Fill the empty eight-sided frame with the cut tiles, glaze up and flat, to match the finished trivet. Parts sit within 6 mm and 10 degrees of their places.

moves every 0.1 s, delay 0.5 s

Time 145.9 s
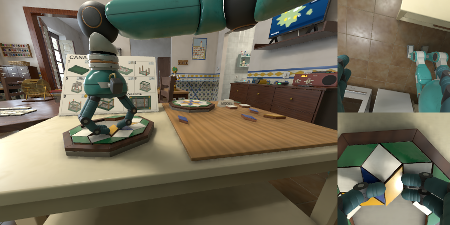C515 R463533321500600500425500433020t500480630i512518631m488518631e537462324 L398470244501600500595499532126t500575645i512426647m488426647e368445184 E481516

R500500500t500499500i500501500m500501500
Rt500498500i500502500m500503500
Rt500497500i500503500
Ri500503500m500503500
Rt500499500
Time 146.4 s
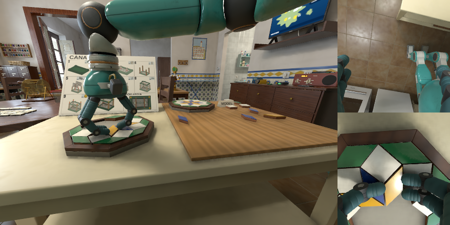C515 R463533321500600500425500433020t500480630i512518631m488518631e537462324 L398470244501600500595499532126t500575645i512426647m488426647e368445184 E481516

hold
R500499500
R500494500
R503488501i500501500
R512489503
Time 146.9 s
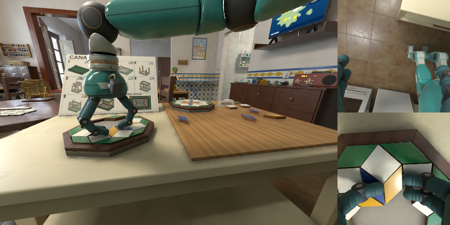C515 R463533321500600500425500433026t500478629i512520631m488521631e537462324 L398470244501600500595499532126t500575645i512426647m488426647e368445184 E481516

R524493507e522491503
R534496511500501500500
R540498512500502500500
R546500513499502499500
R549500515499502499500
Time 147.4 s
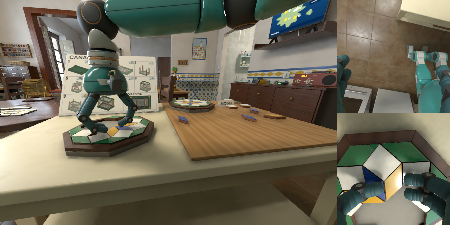C515 R464529322500600500425500433027t500478629i512521631m488521631e539460324 L398470244501600500595499532126t500575645i512426647m488426647e368445184 E481516

R550500516500502500500e548495495
R549500515500502500500e547495492
R550500515500502500500e545495489
R550500515500502500500e544495486
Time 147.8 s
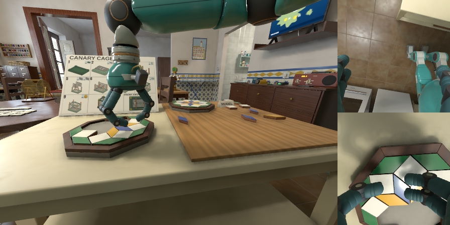C515 R479529326500600500424500435027t500478630i512522631m488521631e556459325 L398471244501600500595499532126t500575645i512426647m488426647e368445184 E481516

R550500515500502500500e541495484
R549500515500502499500
R549501515500502499500
R549500515500502500500
